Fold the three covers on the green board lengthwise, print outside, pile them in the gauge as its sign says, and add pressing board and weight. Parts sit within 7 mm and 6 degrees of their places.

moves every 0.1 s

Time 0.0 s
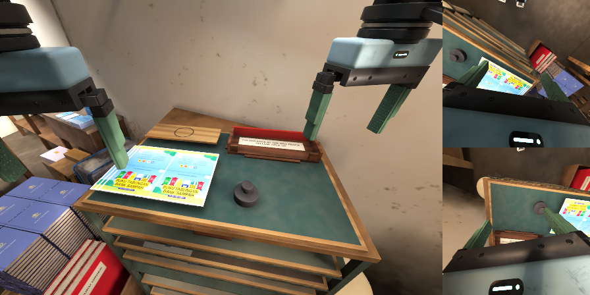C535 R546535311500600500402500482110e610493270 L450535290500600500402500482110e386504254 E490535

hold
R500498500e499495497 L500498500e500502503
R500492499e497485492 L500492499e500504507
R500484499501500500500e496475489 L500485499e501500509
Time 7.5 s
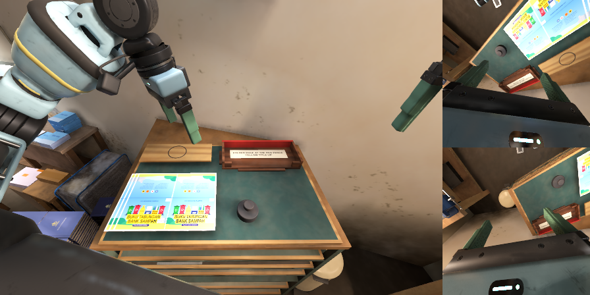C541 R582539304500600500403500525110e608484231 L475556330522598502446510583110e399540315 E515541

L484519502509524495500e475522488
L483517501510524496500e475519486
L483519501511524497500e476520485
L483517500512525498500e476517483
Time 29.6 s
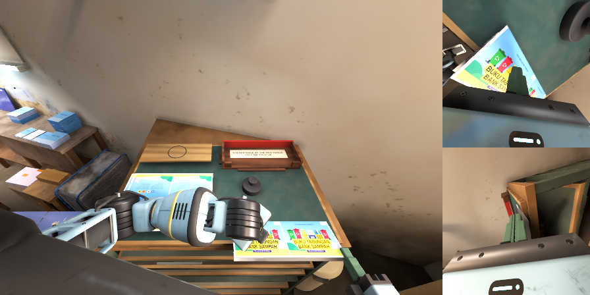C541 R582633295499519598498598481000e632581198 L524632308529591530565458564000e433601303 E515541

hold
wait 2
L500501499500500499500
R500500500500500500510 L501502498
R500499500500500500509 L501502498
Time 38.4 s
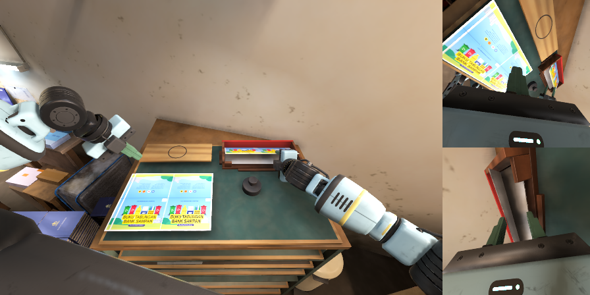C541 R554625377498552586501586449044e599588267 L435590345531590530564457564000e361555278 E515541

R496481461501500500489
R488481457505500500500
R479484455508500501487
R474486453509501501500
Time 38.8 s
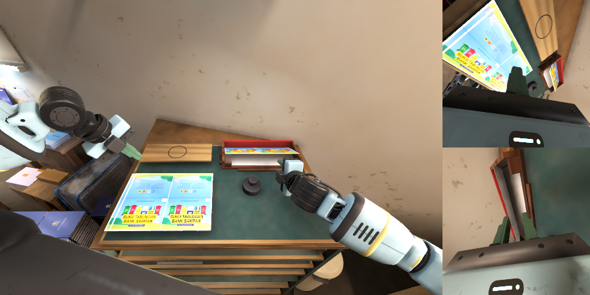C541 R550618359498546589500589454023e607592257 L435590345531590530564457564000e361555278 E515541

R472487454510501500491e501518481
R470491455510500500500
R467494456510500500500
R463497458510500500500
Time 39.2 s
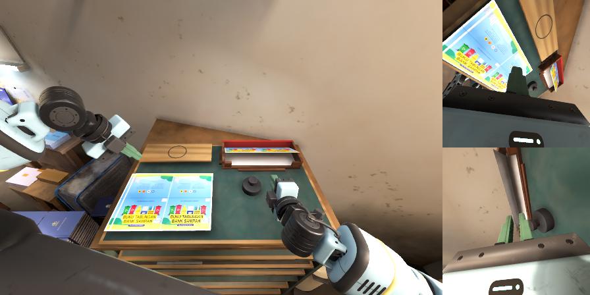C541 R537613339498533594500594467014e605600249 L435590345530590530564457564000e361555278 E515541

R461501460509501500500e477526489
R459505463508500500500e473525491
R458507465508500500500e470525491
R458508465508500500500e467524490
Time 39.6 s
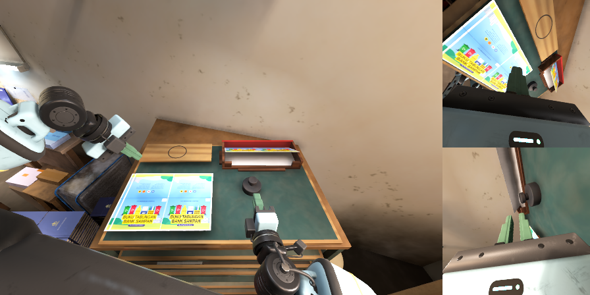C541 R520615323499521598499598479014e594611245 L435590345530590530564457564000e361555278 E515541

R458508465508500500500e466522489
R458508465508500500500e465520488
R459509466507500500500e464518488
R464511473506500500500e468514490
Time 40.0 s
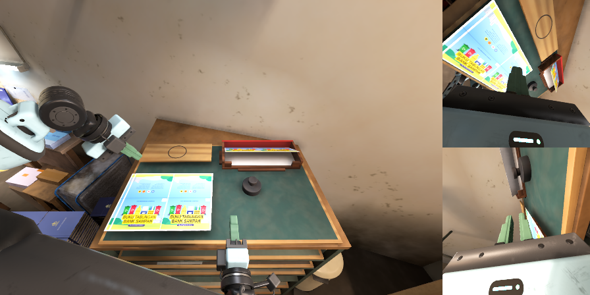C541 R503618308499510600499600490014e579620240 L435590345530590530564457564000e361555278 E515541

R470515482506500500500e473510493
R476518491505500500500
R480521496503500500500
R485520500503500500500
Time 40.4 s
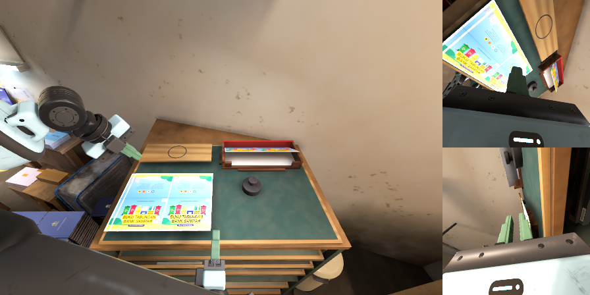C541 R491625302499502600498600498014e568624237 L435590344530590530564457564000e361555278 E515541

R488517501
R493510501501499500500
hold
hold
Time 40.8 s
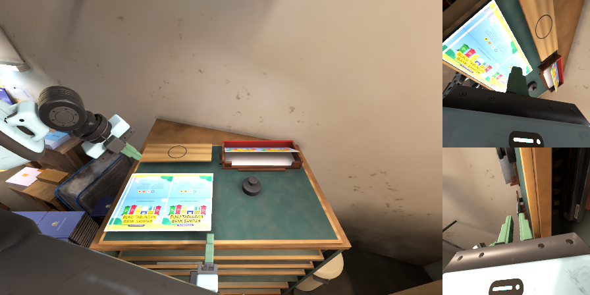C541 R488630302499500600498600500014e565624237 L435590344530590530564457564000e361555278 E515541

hold
hold
R501501507
R501502513
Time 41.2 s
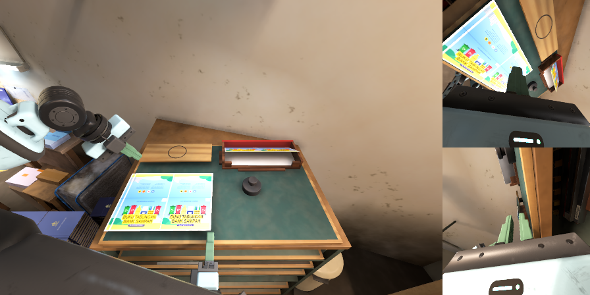C541 R488630304499500600498600500014e565624237 L435590344530590530564457564000e361555278 E515541

R501501517
R500500517
R500500516e497496510
R500500513e498496509
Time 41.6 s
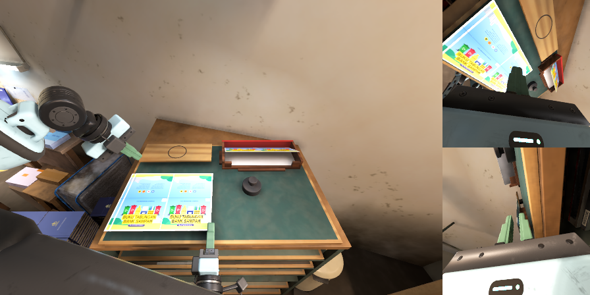C541 R488631311499500600499600500014e564623241 L435590345530590530564457564000e361555278 E515541

R500500508
hold
hold
R500500500500501500486
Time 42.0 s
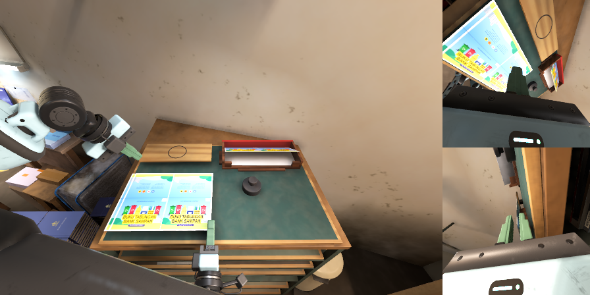C541 R488631313499500600498600500014e564622242 L435590345530590530564457564000e361555278 E515541

hold
R500500500500500500500
hold
R501499500
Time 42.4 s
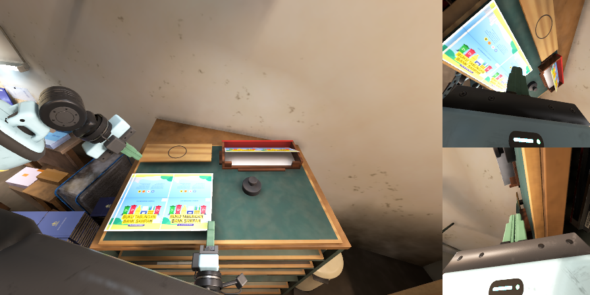C541 R488631313499500600498600500000e564622242 L435590345530590530564457564000e361555278 E515541

R501493500498500500500
R501487500496500500500
R501486500496500500500
R501490500497500500500
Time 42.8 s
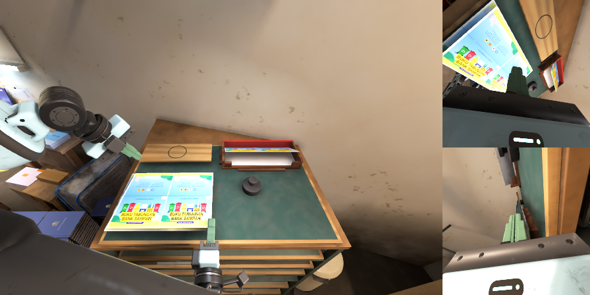C541 R489626313499505600499600495000e565622242 L435590345530590530564457564000e361555278 E515541

R500494500
R500498500
hold
hold
Re502495510
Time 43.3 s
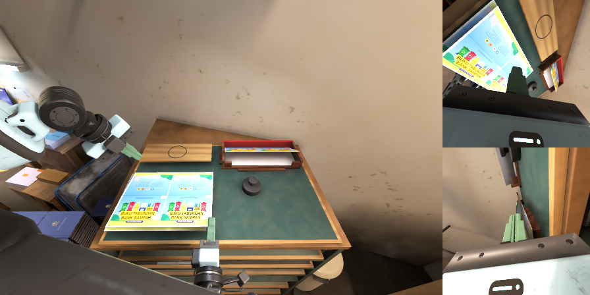C541 R489625313499506600499600494000e565622242 L435590345530590530564457564000e361555278 E515541

Re504488523
Re504483531
Re502481533
R500499500e500479532
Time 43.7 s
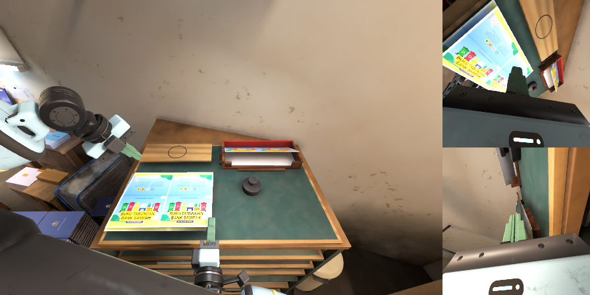C541 R489625312499506600499600494000e566616254 L435590345530590530564457564000e361555278 E515541

Re497477531
Re495476530
R500500501e493476528
Re491475527
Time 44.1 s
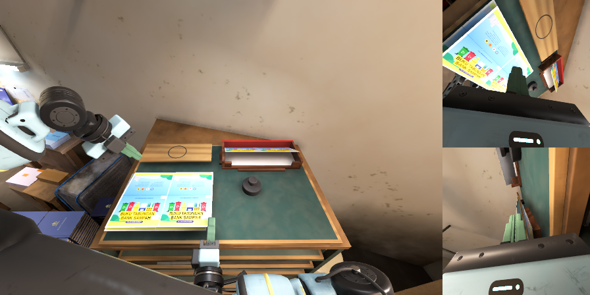C541 R489625312499506600499600494000e565606266 L435590345530590530564457564000e361555278 E515541

Re489474525
Re488475523
R500499500e486474521
R502495500498500501500e490475518
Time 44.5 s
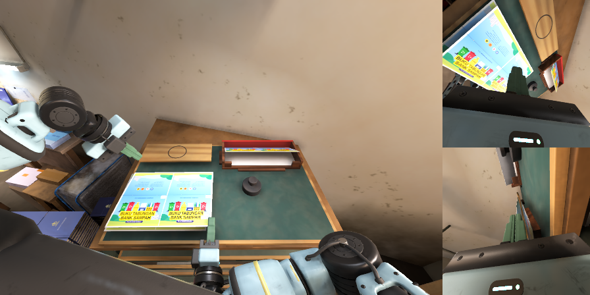C541 R489625312499506600499600494000e559594276 L435590344530590530564457564000e361555278 E515541

R507484499493500501500e505477514
R512475497487500500500e519480511
R516467496484500500500e526479510
R518464497482500500500e528478508
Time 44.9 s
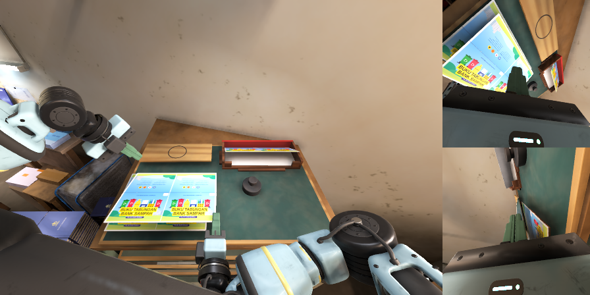C541 R494615311498522597499597478000e565585282 L435590345530590530564457564000e361555278 E515541

R519462498481500500500e528478506
R519462499481500500500e526479504
R520464499482500500500e524481502
R522465499482500500500
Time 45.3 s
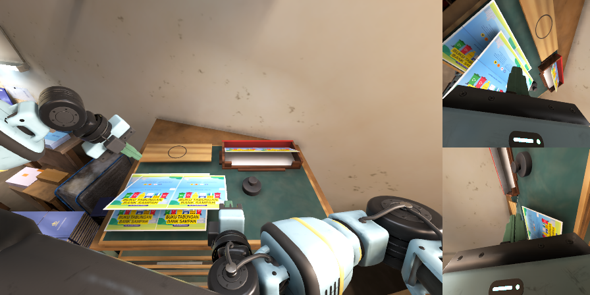C541 R502599311498548588499588452000e577576284 L435590344531590530564457564000e361555278 E515541

R525468498481500500500e525478500
R529471496481500500500e529463501
R533473495482500500500e536449498
R538476493482500500500e543444490
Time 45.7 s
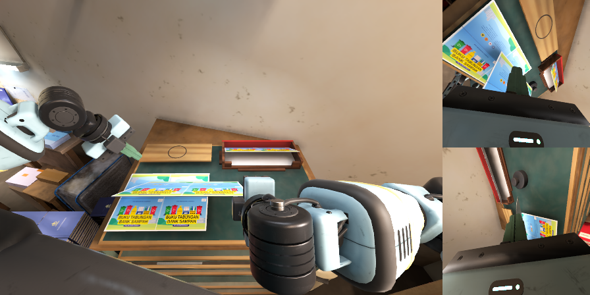C541 R514586309498570571500571430000e590561284 L435590344531590530564457564000e361555278 E515541

R543479491481500500500e547451479
R547482490480500500500e547469472
R549484489480500500500e544484468
R551489488481500500500e540493466
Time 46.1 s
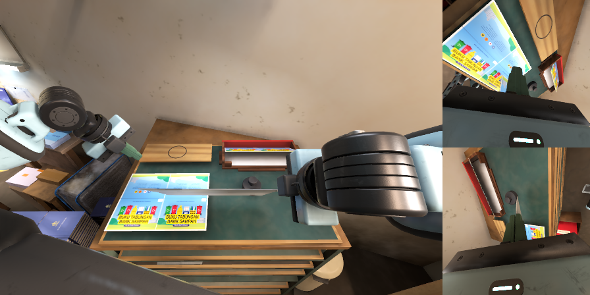C541 R534578305499587549501549413000e610546273 L435590345531590530564457564000e361555278 E515541

R551491486482500500500
R552497483483500500500
R551503480486500500500
R550510477489500500500
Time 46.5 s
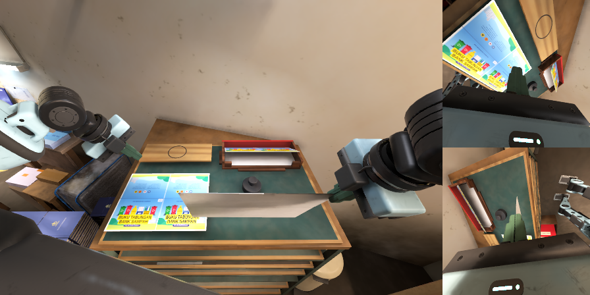C541 R556576298498596527501527404000e625546256 L435590344531590530564457564000e361555278 E515541

R548515474491500499500
R545519474493500499500 L504502497
R541525477494500500500 L515507490
R534529488497500500500 L527512483
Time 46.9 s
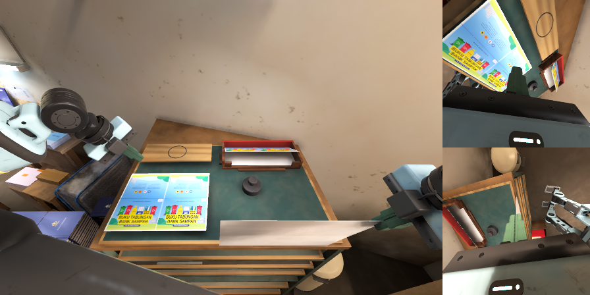C541 R576584288499599516501516401000e636550234 L437591343531590530564457564000e361556279 E515541

R522527512504501499500 L536515478
R511523533510501499500 L540517476
R504520544515500500500 L541518475
R501525541517500500500 L542518475
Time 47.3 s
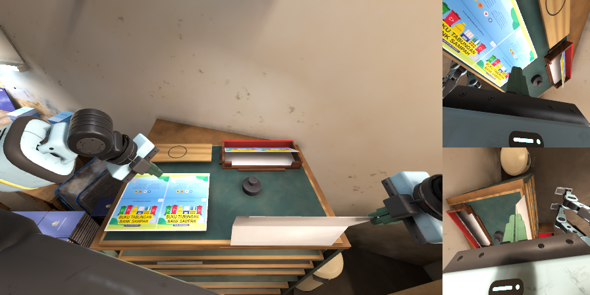C541 R582593299499596529501529404000e637554230 L454598333530590530564457564000e368565286 E515541

R501536527517501499500 L543518475500500501500
R501535514519501499500 L543516475
R500532501520500500500 L542516475
R499531493520500500500 L542518476
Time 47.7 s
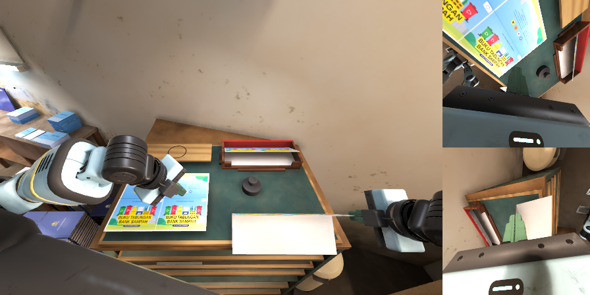C541 R582608306499585553500553415000e638561222 L472606322529591530565458564000e382579296 E515541

R499530491519500500500 L543519479
R499528491519500500500 L544520483
R499523491519500500500 L545520486
R499519490519500500500 L546521488
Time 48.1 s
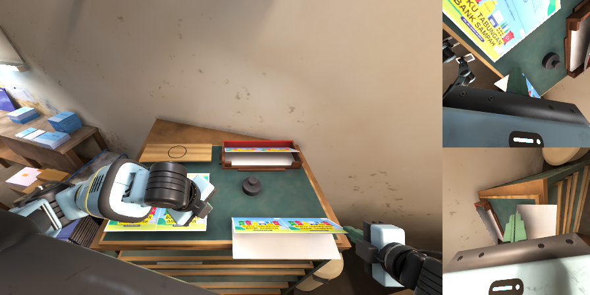C541 R582620302499567574500574433000e638565210 L491614314529591530565458564000e402591302 E515541

R500516491519500500500 L546521489
R501515492519500500500 L545521491
R500514493520500500500 L542520493
R499514494519500500500 L538520494
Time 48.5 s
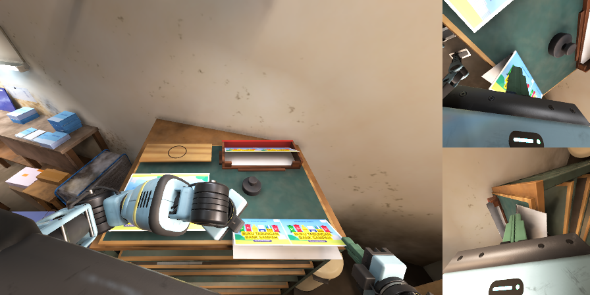C541 R582627298499544590499590456000e636571204 L510623310529591530565458564000e421598304 E515541

R499514496518500499500 L532520495
R500513497517500499500 L526519497
R499510497513500500500 L520516499
R499506498508500500500 L514511499
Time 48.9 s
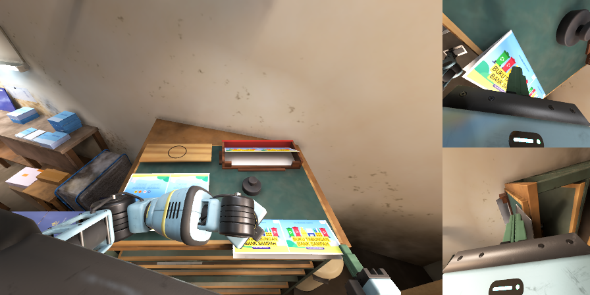C541 R582632296500522598499598478000e633579202 L522631309529591530565458564000e432602302 E515541

L507505499
hold
hold
hold
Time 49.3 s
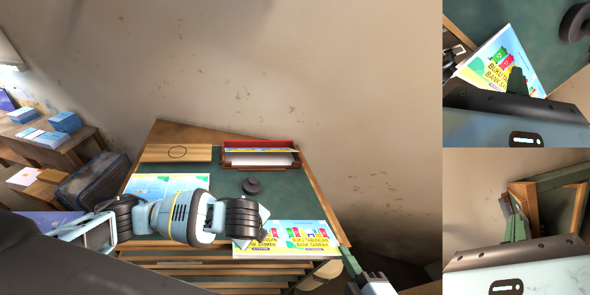C541 R581633296500519598499598481000e632580202 L524632308529591530565458564000e433602302 E515541

hold
L500502501500500499500
R500500500500500500510 L501504502
R500500500500500500509 L501504501
